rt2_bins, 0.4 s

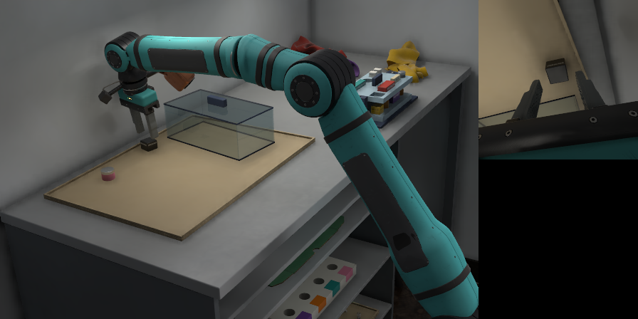R 935 -132 58, -4 -15 -99, 95 -30 0, 52. Base. Camera -153 1224 735, 47 -78 -41, -87 -49 -6

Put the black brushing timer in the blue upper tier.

0 128 128 122 128 128 128 134 128 128 128
